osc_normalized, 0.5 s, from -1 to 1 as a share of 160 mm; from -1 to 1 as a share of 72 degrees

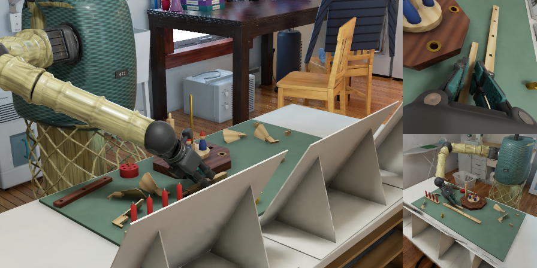R 793 -249 40, 4 71 -71, 100 -6 0, 15. Base. Camera 1743 -1377 702, -61 72 -34, 77 64 -2

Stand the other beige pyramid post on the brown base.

[-0.121, 0.245, 0.440, -0.293, 0.021, -0.002, 1.00, 0.000, 0.000, 0.001]
